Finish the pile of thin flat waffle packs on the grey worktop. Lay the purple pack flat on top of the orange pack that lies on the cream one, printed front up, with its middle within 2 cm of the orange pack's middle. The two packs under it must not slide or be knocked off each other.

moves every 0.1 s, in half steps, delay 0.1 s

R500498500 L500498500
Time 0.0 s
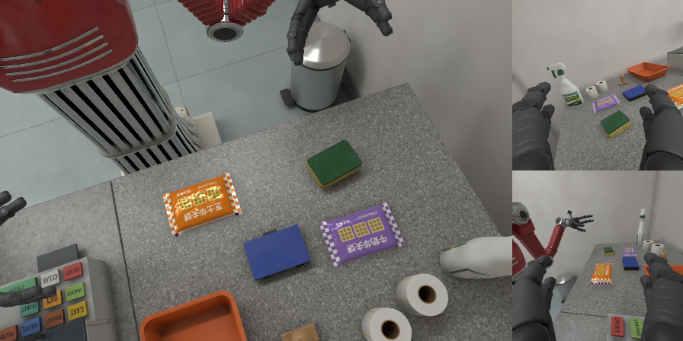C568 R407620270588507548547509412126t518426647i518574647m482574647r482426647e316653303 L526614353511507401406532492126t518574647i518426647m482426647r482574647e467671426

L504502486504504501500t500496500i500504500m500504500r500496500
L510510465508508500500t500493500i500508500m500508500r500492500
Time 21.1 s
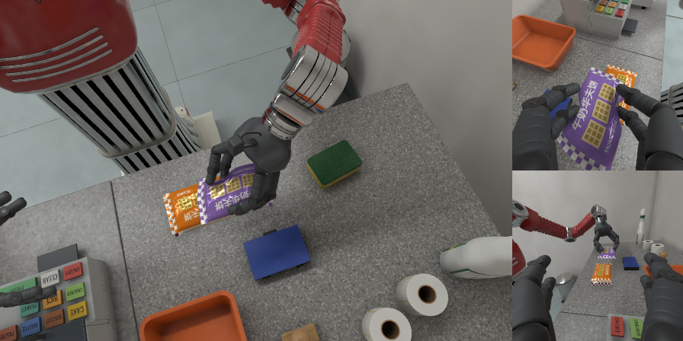C568 R407620270588507548547509412126t518426647i518574647m482574647r482426647e316653303 L473642297442569457441500580050t518533647i518467647m482467646r482533647e517636395

L436514503497504503500
L455512503
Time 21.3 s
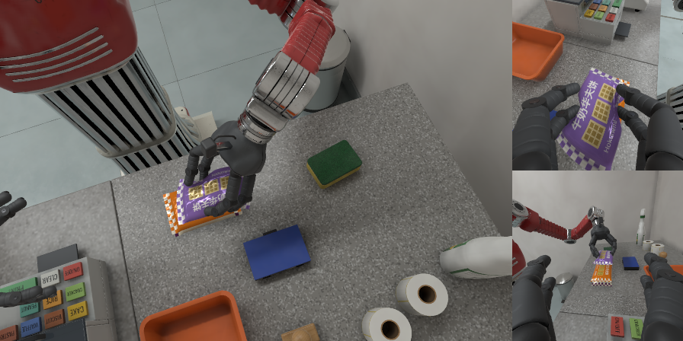C568 R407620270588507548547509412126t518426647i518574647m482574647r482426647e316653303 L465644297440568457442500581050t518533647i518467647m482467646r482533647e515640394

L475504501
Lm500502501
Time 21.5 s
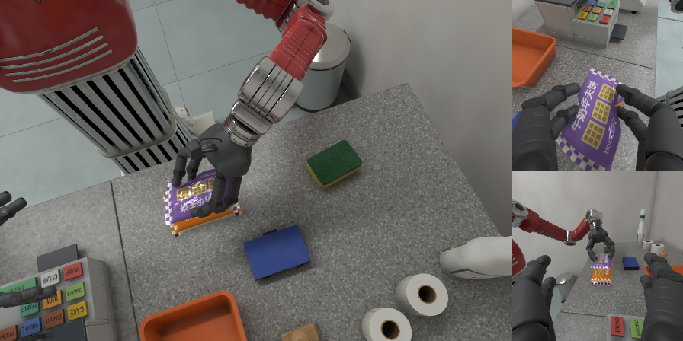C568 R407620270588507548547509412126t518426647i518574647m482574647r482426647e316653303 L461645297440567457442500582050t518533647i518467647m482467646r482533647e514641394

hold
Lm500502500r500499500
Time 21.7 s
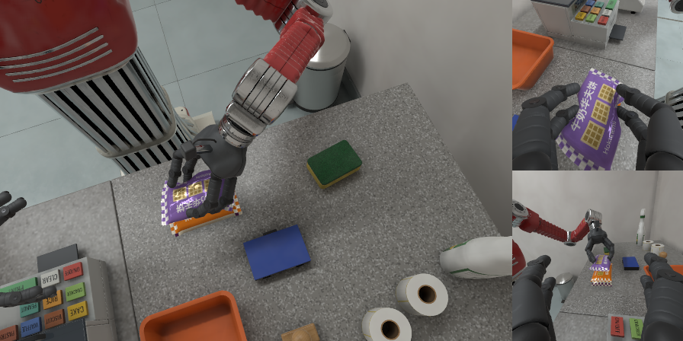C568 R407620270588507548547509412126t518426647i518574647m482574647r482426647e316653303 L460645297440567457442500582050t518533647i518467647m482467647r482533647e514641394

L501500502
L499510502501502502500
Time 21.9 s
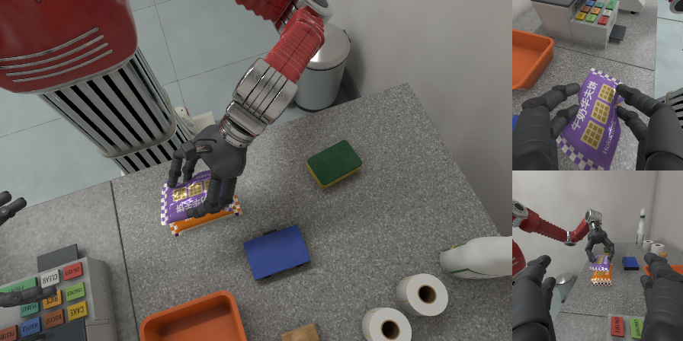C568 R407620270588507548547509412126t518426647i518574647m482574647r482426647e316653303 L461645297440567457442500582050t518533647i518467647m482467647r482533647e514641394

L497518503
L494522502
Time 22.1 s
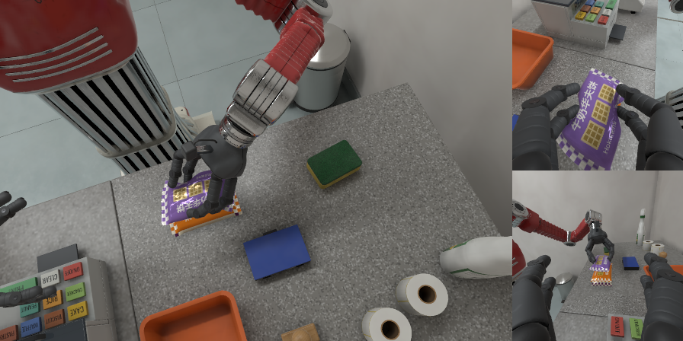C568 R407620270588507548547509412126t518426647i518574647m482574647r482426647e316653303 L460647297439567458443500582050t518533647i518467647m482467647r482533647e514642394

L496522501r500498500
L499518502m500501499
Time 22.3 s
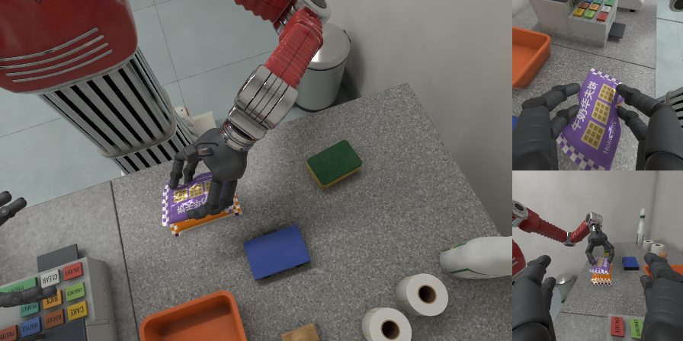C568 R407620270588507548547509412126t518426647i518574647m482574647r482426647e316653303 L460650297439567458443500582050t518533647i518467647m482467647r482533647e513643395

L499512502
L501506502
